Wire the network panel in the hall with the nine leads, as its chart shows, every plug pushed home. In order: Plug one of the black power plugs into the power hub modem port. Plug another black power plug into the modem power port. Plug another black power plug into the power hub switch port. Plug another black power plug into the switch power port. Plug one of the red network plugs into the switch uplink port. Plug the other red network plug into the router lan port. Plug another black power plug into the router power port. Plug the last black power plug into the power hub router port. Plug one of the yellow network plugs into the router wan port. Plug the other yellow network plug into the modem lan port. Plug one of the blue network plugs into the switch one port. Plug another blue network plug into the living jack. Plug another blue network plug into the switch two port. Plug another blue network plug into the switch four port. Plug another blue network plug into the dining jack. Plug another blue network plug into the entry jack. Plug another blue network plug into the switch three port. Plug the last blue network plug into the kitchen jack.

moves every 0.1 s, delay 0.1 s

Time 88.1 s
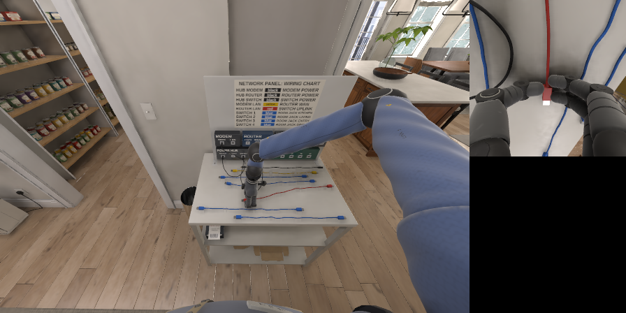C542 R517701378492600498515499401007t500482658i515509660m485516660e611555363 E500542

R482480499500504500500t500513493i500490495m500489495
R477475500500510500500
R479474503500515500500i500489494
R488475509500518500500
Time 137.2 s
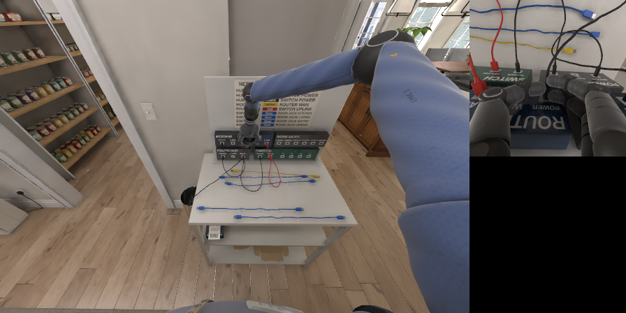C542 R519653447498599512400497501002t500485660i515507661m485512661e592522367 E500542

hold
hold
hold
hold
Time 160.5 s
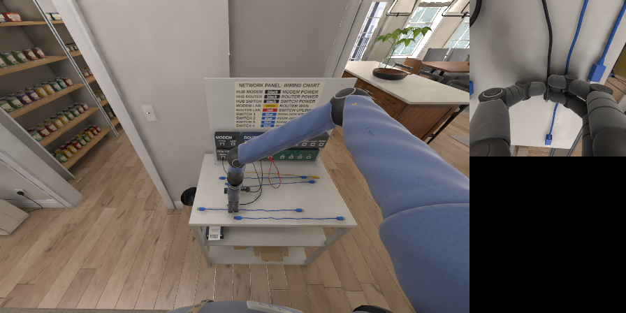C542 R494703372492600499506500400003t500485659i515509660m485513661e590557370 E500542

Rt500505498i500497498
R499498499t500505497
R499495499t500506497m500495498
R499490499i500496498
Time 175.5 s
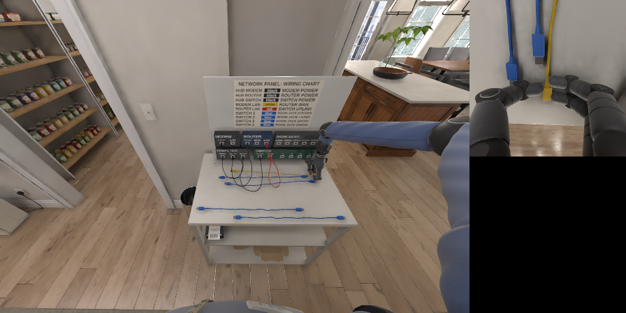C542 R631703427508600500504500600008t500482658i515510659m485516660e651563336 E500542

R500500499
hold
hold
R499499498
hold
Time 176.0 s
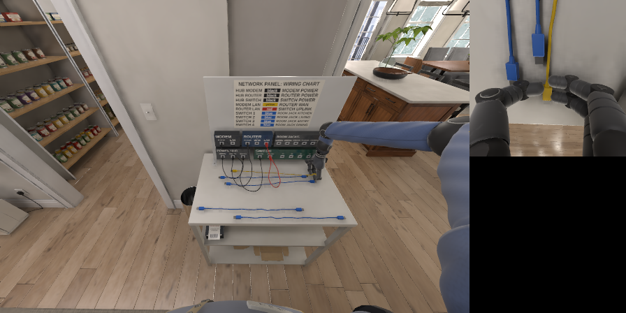C542 R631703427508600500504500600008t500482658i515510659m485516660e651563336 E500542

hold
hold
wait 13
R499495499t500507497i500494498m500494497
R500490499t500513493i500490495m500489495
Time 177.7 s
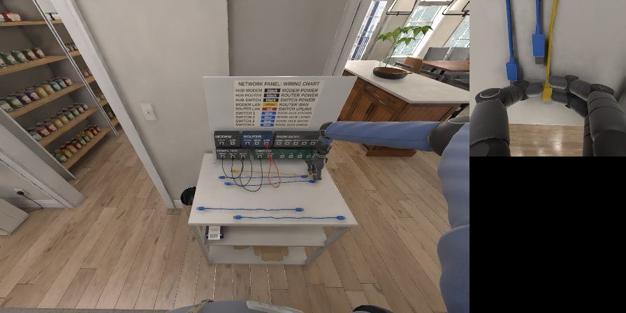C542 R631702427508600499504500600008t500482658i515510659m485516660e652563336 E500542

R502479499500500498500t500517491i500487493m500486493
R504467498500499496500t500517490i500486492
R506456498500499495500m500485493e502478500
R509450497500499494500
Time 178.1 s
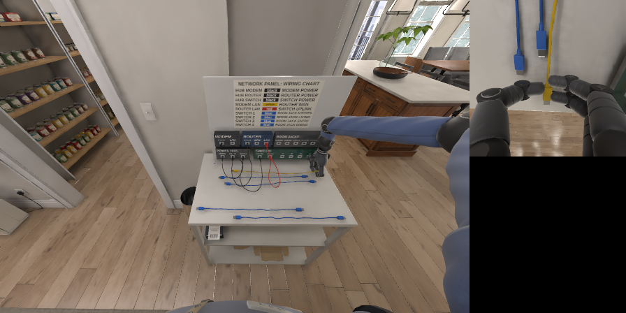C542 R632693426512599500503500600007t500483658i515509659m485516660e653559334 E500542

R514448497499498493500t500517490
R520450495499498493500e502476497
R528455494499498494500e505477493
R535458493499497495500
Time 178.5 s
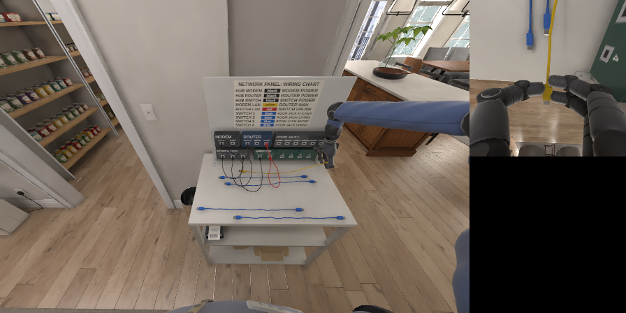C542 R642670425522598501500499600006t500484658i515509659m485516660e658544330 E500542

R537459492499496495500
R537458493500495494500
R537459492500495494500
R537459492500495494500e509483485
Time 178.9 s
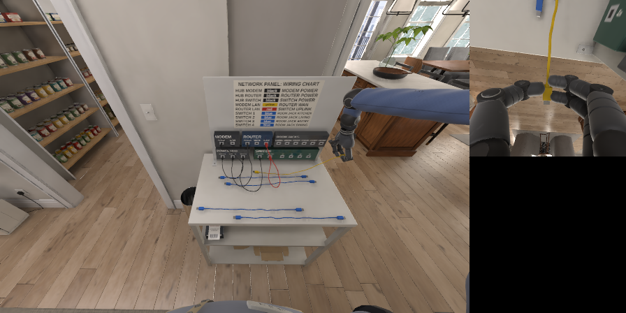C542 R657654422528596502494499600006t500484658i515509659m485516660e662538323 E500542

R536459492500494494500e509483484
R536458493500493494500e510487483
R537459492500493494500e511488480
R535459493501493495500e510489482
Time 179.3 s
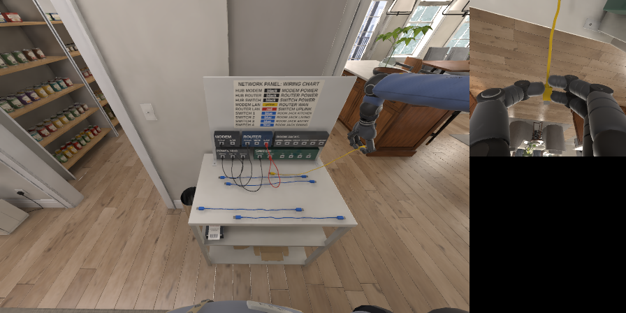C542 R673637419535594506484500599006t500484658i515509659m485516660e668530314 E500542

R524456494501493495500e507487485
R508455496500495496500e502485490
R485455501500497497500e491475503
R467457505e481464512
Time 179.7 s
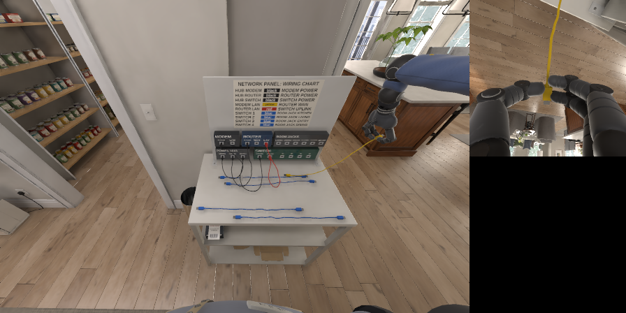C542 R680617418539591511475500597006t500484658i515509659m485516660e670520306 E500542

R457460506e475459516
R454464506499501501500e473462517
R453466506e472465517
R454469505e471468517
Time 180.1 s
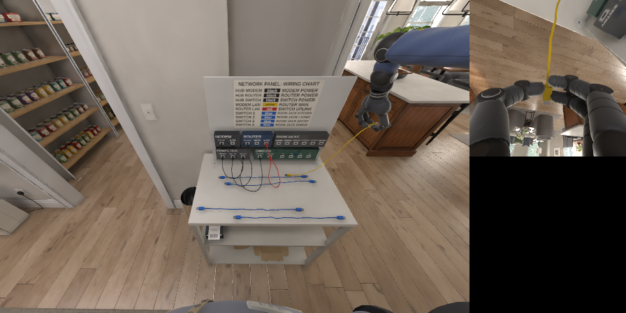C542 R662601421539591510475500597006t500484658i515509659m485516660e660503311 E500542

R452470506499501501500e469470518
R450471507e467472518
R448473507e467474518
R448476506500501501500e468477517
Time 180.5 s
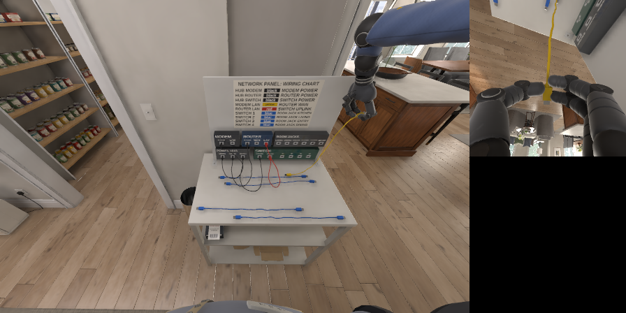C542 R641589424539592510476500597006t500484658i515509659m485516660e647489318 E500542

R448477506500501502500e467479517
R448479506e464480517
R448481507e458476516
R450483506499500501500e460479516
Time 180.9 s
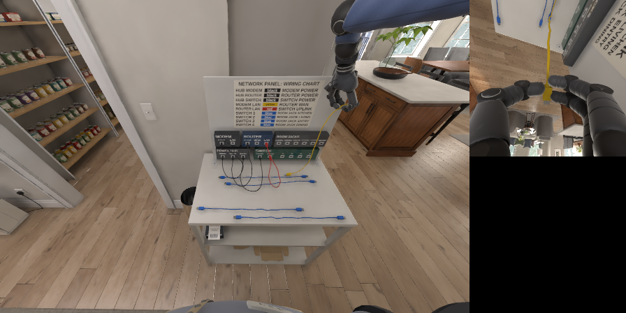C542 R622582427538592509477500597006t500484658i515509659m485516660e635480322 E500542

R457486505e467485513
R467491503500500501500e471486509
R482495501e481491505
Re493498503
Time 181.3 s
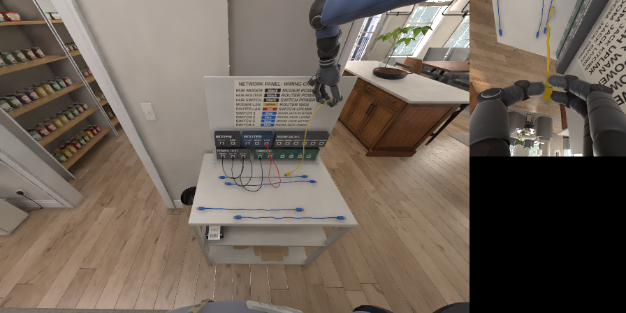C542 R605577430537592509477500597006t500484658i515509659m485516660e619470327 E500542

hold
hold
hold
R496482498
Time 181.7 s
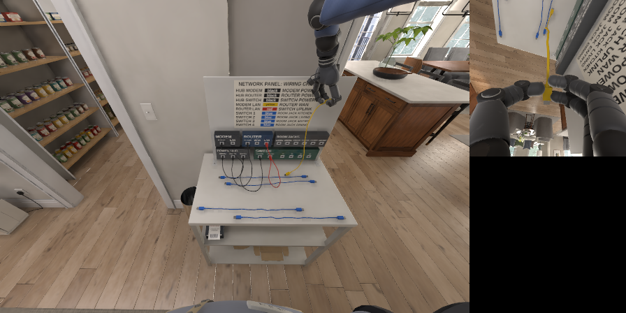C542 R605578430537593509477500597006t500484658i515509659m485516660e618470326 E500542

R494466496
R493460492500499501500e495486490
R494464488500498501500e490480486
R494466486500498500500e486476484
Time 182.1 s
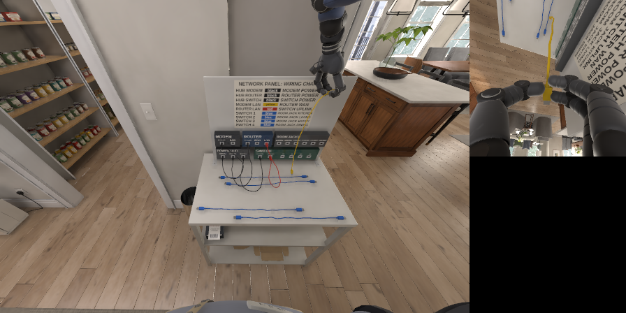C542 R604565428536593509475500597006t500484658i515509659m485516660e617465323 E500542

R492470484500498500500e490480485
R490482481500497500500
R489494478500497500500
R488499475499496500500
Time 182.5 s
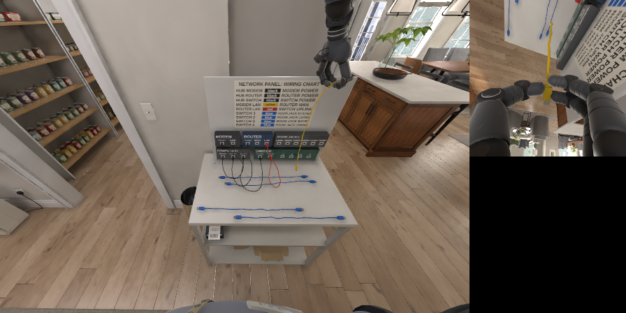C542 R600556420535593512471499596006t500484658i515509659m485516660e616455313 E500542

R486498473499495500500
R483498471500495500500e509495486
R480498469500495500500e507494486
R475497469499494500500e506495487
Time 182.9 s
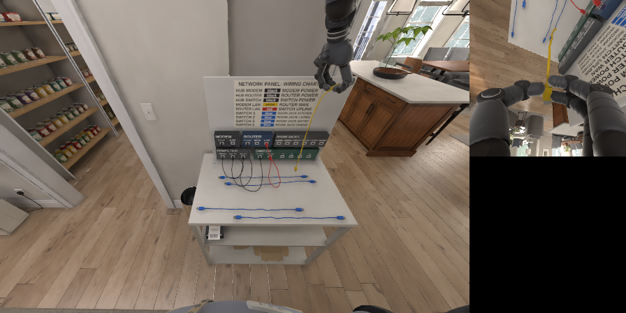C542 R594556410535593514464499593006t500484658i515509659m485516660e618453307 E500542

R472498471499494500500e505497490
R470499474499493501500e502497492
R469499476499493501500e500496494
R466498479499493501500e496496498
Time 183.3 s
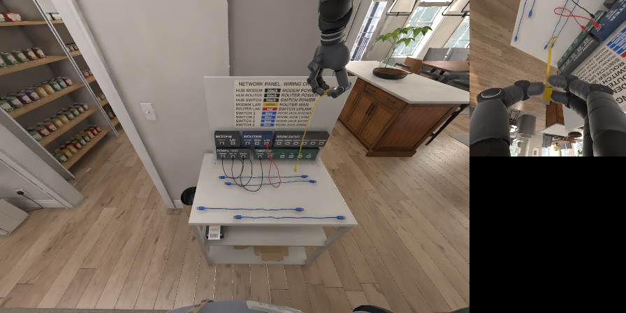C542 R581555397533593518454500589006t500484658i515509659m485516660e619449301 E500542

R463498483500493501500e493496501
R461499486500493500500e488496504
R460499489499494500500e485496507
R457499493499494501500e482497510
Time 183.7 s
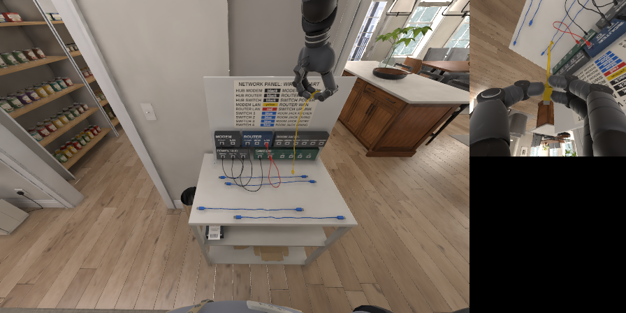C542 R565556391532592521445500584006t500484658i515509659m485516660e613446302 E500542

R455498497500493501500e480497511
R454498499500493501500e477497513
R452498501500493501500e474497514
R450498502500493501500e471498515
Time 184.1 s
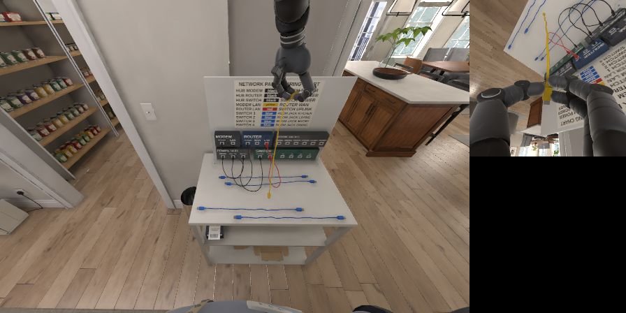C542 R548556391530593523438500579006t500484658i515509659m485516660e605444305 E500542

R450499503500493500500e470499515
R450499503500493500500e470500515
R451499502500493501500e472500513
R454498502500493501500e473501512
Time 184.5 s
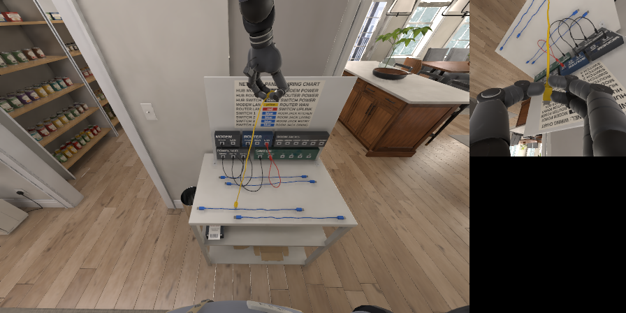C542 R524556393527593526429500571006t500484658i515509659m485516660e587442311 E500542

R458498502500493501500e474502511
R462499502500494501500e476502510
R464499501500495501500
R467499501501496500500
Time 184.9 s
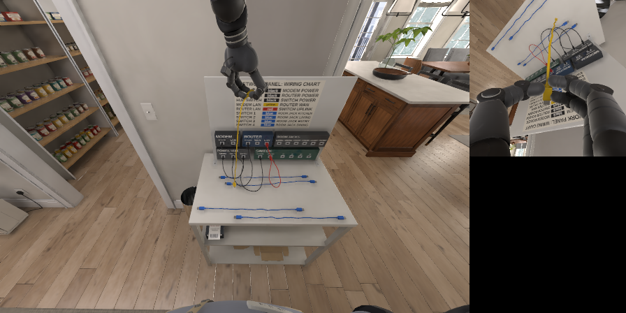C542 R510555394524593528424500565006t500484658i515509659m485516660e578442314 E500542

R472499501501496500500
R475504500500496501500
R479510500500497501500e488506510
R484515500500498500500
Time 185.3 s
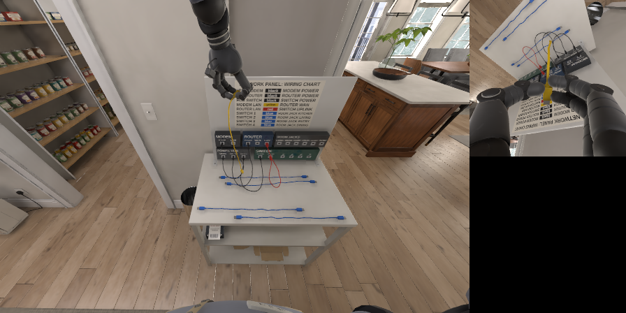C542 R497558395522593530420500560006t500484658i515509659m485516660e569443318 E500542

R486516499500498500500
R490517499
R493516499
R496509499501499500500
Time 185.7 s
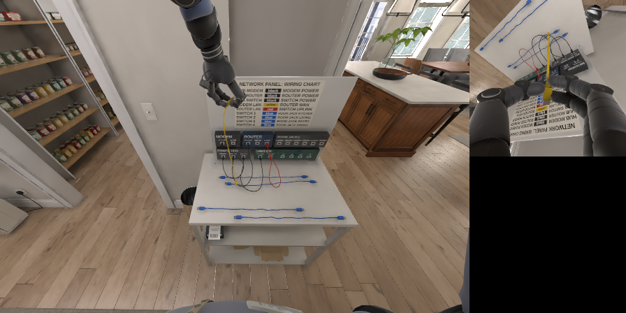C542 R493565396522593530419500559006t500484658i515509659m485516660e566445322 E500542

R498502498
hold
hold
hold
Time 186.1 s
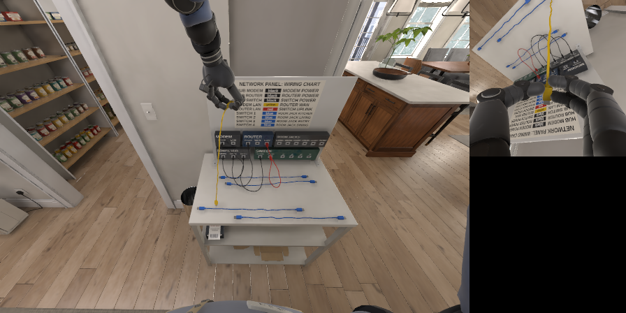C542 R493566396522593531419500558006t500484658i515509659m485516660e565446323 E500542

hold
hold
hold
hold
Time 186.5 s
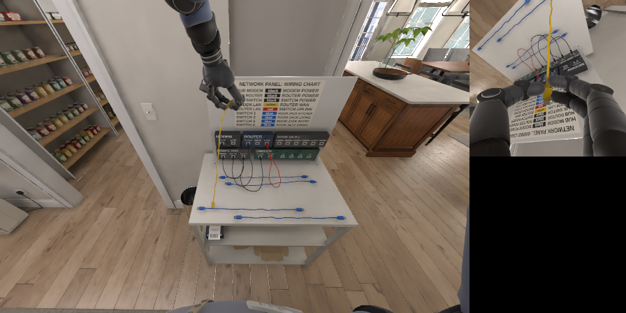C542 R493566396522593531419500558006t500484658i515509659m485516660e565447323 E500542

hold
hold
hold
hold
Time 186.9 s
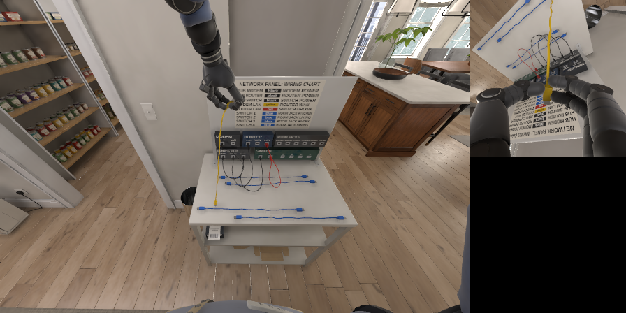C542 R493566396522593531419500558006t500484658i515509659m485516660e565446323 E500542

hold
hold
hold
hold
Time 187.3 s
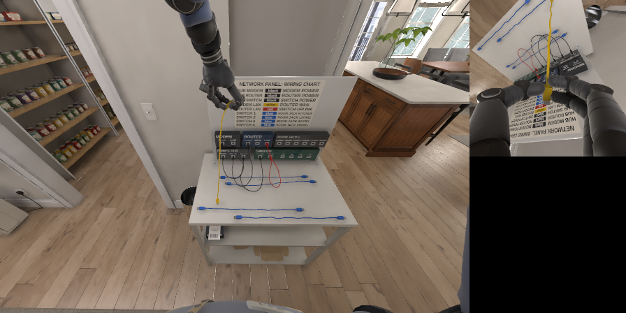C542 R493566396522593531419500558006t500484658i515509659m485516660e565446323 E500542

R509510507e506507507
R519522515e512513514
R525531521499500500500e516518519
R526533522e516520520
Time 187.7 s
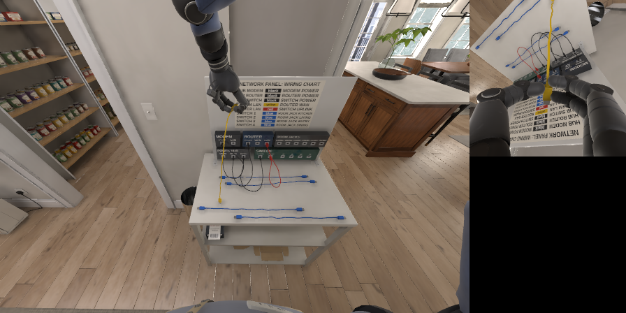C542 R500575402522593530419500558006t500484658i515509659m485516660e569451328 E500542

R524536519e515522521
R520538516e513523521
R517539513e510524522
R516541512501499500500e518534528
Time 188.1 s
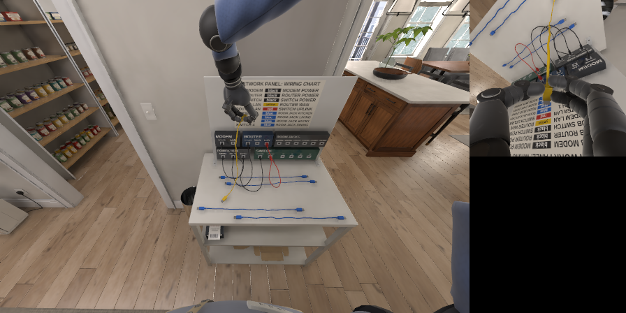C542 R509589409522593529419501559006t500484658i515509659m485516660e573457334 E500542

R516542513499495502500e531542530
R518543514497491503500
R519542514496488503500
R518542512495486503500e539546520
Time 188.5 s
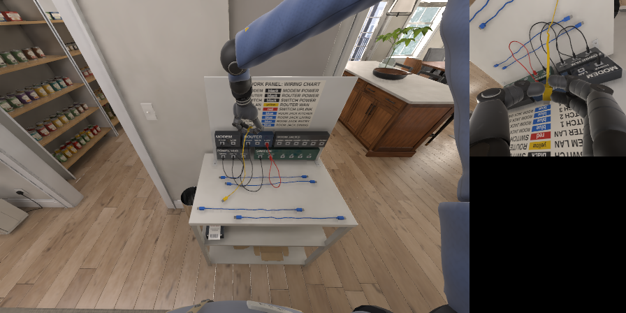C542 R518611416516595528413500549006t500484658i515509659m485516660e586476346 E500542

R516542512494486503500e539549519
R517543513494486503500e536550517
R516542514495486503500e532550515
R517542514495487502500
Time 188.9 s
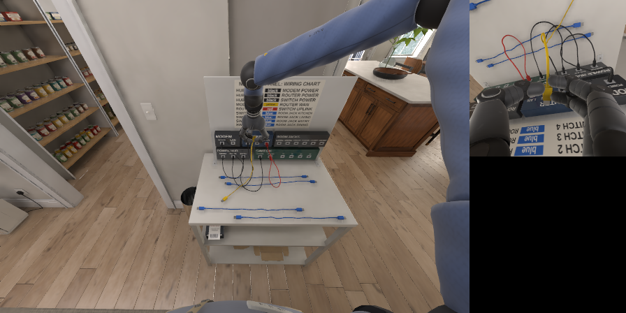C542 R524628422508597522405501532006t500484658i515509659m485516660e598491352 E500542

R517542514494487502500
R516540515494486502500e517545512
R513536517495487501500e511543512
R510531520496489501500e499534512
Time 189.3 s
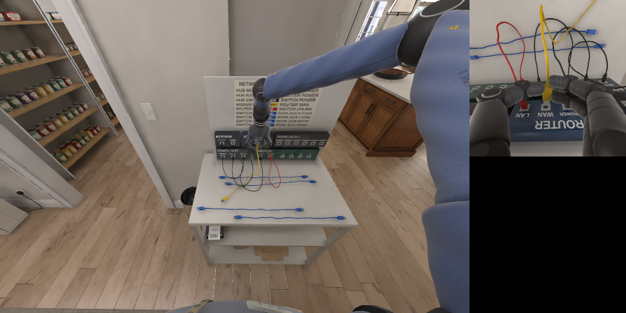C542 R532648429501599512400500510006t500484658i515509659m485516660e607513358 E500542

R505521520498493500500e497529510
R501511516499497500500e499527508
R500504508500499500500e502518504
hold
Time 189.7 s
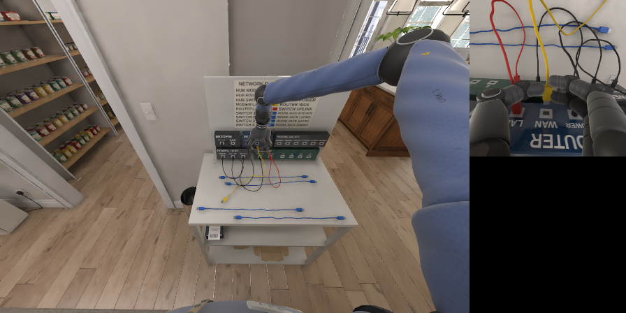C542 R534655436500600509400500503006t500484658i515509659m485516660e606522361 E500542

hold
hold
hold
hold
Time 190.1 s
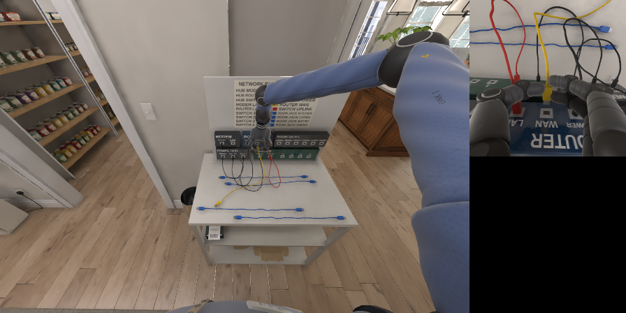C542 R534655437500600510400500503006t500484658i515509659m485516660e606522361 E500542

hold
hold
hold
hold
R499498505499498500500
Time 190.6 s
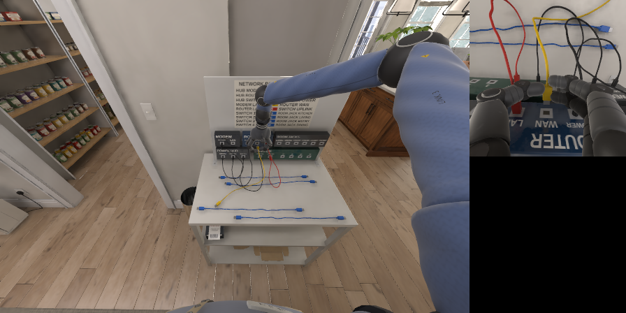C542 R534655436500600510400500503006t500484658i515509659m485516660e606522361 E500542

R498498512t500515491i500487493m500486493
R498499513m500487493
R499499510500499499500t500514492i500488494m500487494
R499498508
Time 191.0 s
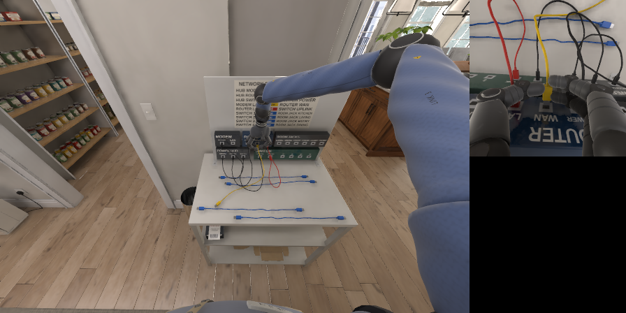C542 R534655441500600509400500501006t500484658i515510660m485516660e604523362 E500542

R499498507m500488494
hold
R499499503
hold
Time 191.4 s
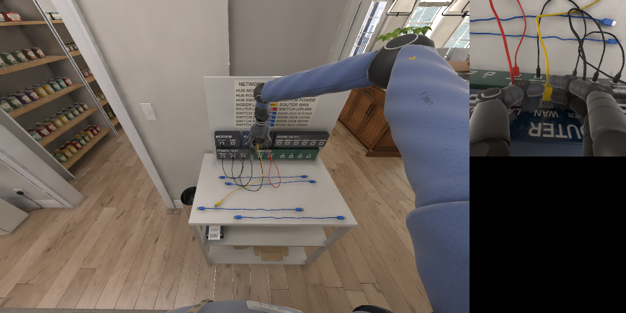C542 R534655444500600509400500500007t500483658i515509660m485516660e602524363 E500542

Rt500513493
R499499502
R499499498
R499499493
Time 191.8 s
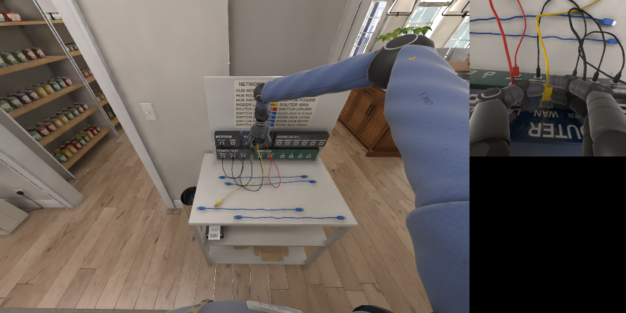C542 R534655443500600509400500500007t500483658i515509660m485516660e602524363 E500542

R499499489
R499498487
hold
R498498496
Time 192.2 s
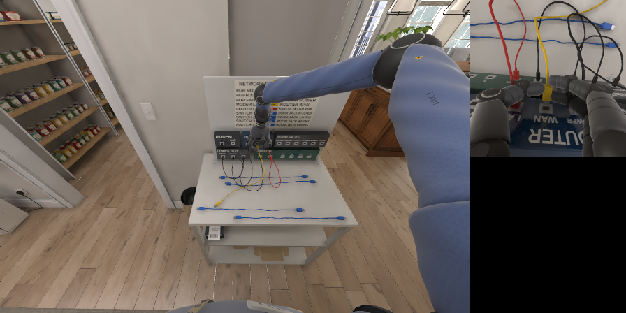C542 R534655439500600509400500500007t500483658i515509660m485516660e605523362 E500542

hold
hold
hold
hold
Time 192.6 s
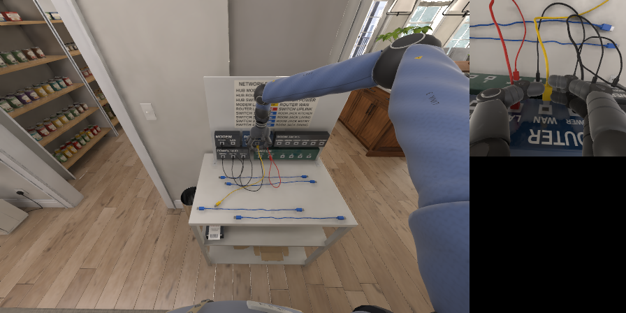C542 R534655439500600509400500500007t500483658i515509660m485516660e604523362 E500542

R500498503
R500498508
R499498509e493503503
R499498508e493502503
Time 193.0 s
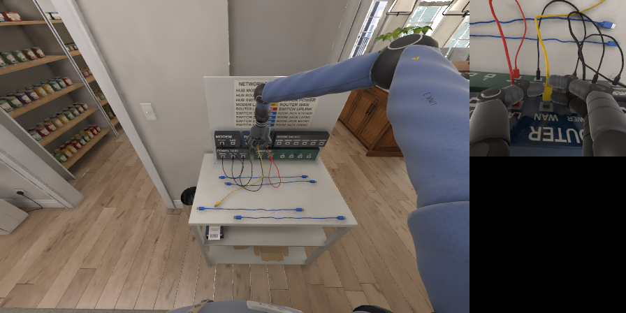C542 R534655442500600509400500500007t500483658i515509660m485516660e603524363 E500542

R499498504e496503502
Re499504501
hold
hold
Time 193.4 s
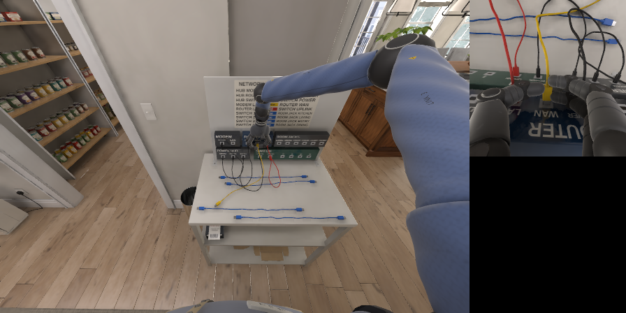C542 R534655443500600509400500500007t500483658i515509660m485516660e602524363 E500542

R499499502
R499499504
R499499506
R499499508
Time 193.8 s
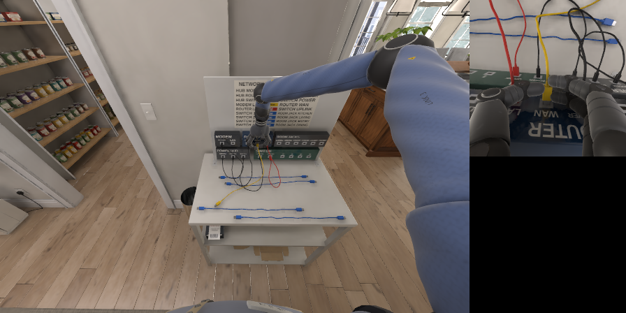C542 R534655444500600509400500500007t500483658i515509660m485515660e601524364 E500542

R499499509
R499499509
R499499510
R500500510
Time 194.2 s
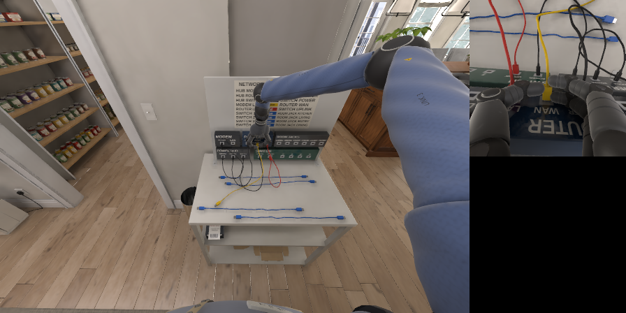C542 R534654447500600509400500500007t500483659i515509660m485515660e600525365 E500542

R499500508500499500500
R500500507
hold
hold
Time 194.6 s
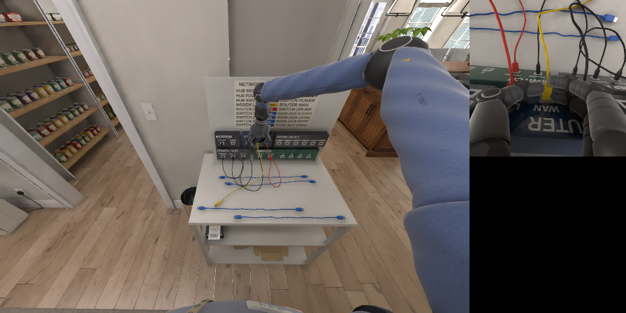C542 R534655447500600509400500499007t500483658i515509659m485515659e600525365 E500542

R500500502
R500500497i500489495m500489495
R500500497t500509495i500494497m500492497
Rt500502498i500503499m500499499
